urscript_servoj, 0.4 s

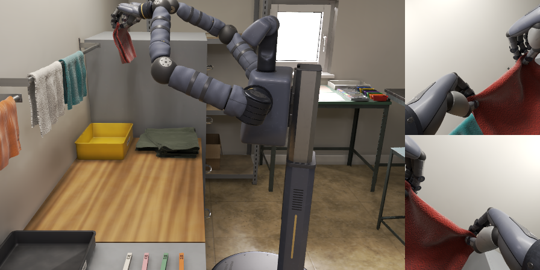R joints 133 36 -104 69 92 -38 25, 711 -183 613, 64 21 -74, 71 23 67, 1, tips 15 33 125, 20 50 125, 4 49 126, -11 44 120, -27 48 109. L joints 109 7 -56 72 31 -81 47, 668 -9 613, 67 -6 -74, -74 7 -67, 0, tips 15 -36 124, 17 -53 125, 2 -49 127, -11 -45 120, -28 -49 109. Torso joints 670. Base. Camera -76 1547 731, 22 -92 -33, -97 -24 1
servoj([2.3198, 0.6327, -1.8130, 1.2036, 1.5971, -0.6657, 0.4361]) # right
rq_move(251) # right
set_thumb([0.015, 0.033, 0.125]) # right
set_index([0.020, 0.050, 0.125]) # right
set_middle([0.004, 0.049, 0.126]) # right
set_ring([-0.011, 0.044, 0.120]) # right
set_little([-0.027, 0.048, 0.109]) # right
servoj([1.8960, 0.1216, -0.9703, 1.2562, 0.5465, -1.4163, 0.8142]) # left
rq_move(255) # left
set_thumb([0.015, -0.036, 0.124]) # left
set_index([0.017, -0.053, 0.125]) # left
set_middle([0.002, -0.049, 0.127]) # left
set_ring([-0.011, -0.045, 0.120]) # left
set_little([-0.028, -0.049, 0.109]) # left
set_torso([0.670])
set_base([0.000, 0.000, 0.0000])

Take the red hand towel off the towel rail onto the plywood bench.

servoj([2.3449, 0.6824, -1.8705, 1.4325, 1.4371, -0.6978, 0.6887]) # right
rq_move(255) # right
set_thumb([0.018, 0.063, 0.112]) # right
set_index([0.019, 0.033, 0.118]) # right
set_middle([0.005, 0.039, 0.120]) # right
set_ring([-0.011, 0.043, 0.120]) # right
set_little([-0.028, 0.049, 0.109]) # right
servoj([1.7954, 0.2342, -0.9549, 1.4769, 0.5918, -1.5099, 0.8510]) # left
set_thumb([0.019, -0.064, 0.112]) # left
set_index([0.019, -0.037, 0.118]) # left
set_middle([0.005, -0.038, 0.121]) # left
set_torso([0.671])
set_base([0.000, 0.000, -0.0003])
